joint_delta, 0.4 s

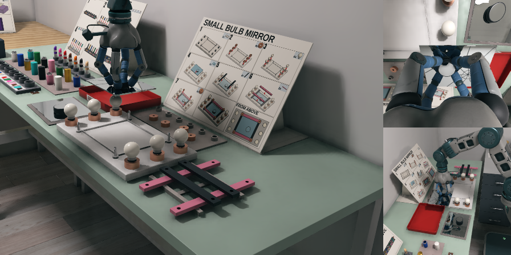R joints -50 62 27 98 1 55 -58, 561 46 119, -1 -1 -100, 70 72 -1, 36, tips 0 -28 157, 27 0 157, 0 27 157, -28 0 157. Torso joints 588. Camera -69 -1047 501, 58 72 -38, 79 -62 4

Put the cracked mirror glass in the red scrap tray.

R479400597351493548632485t500521490i470500483m501467481r533500482 T501
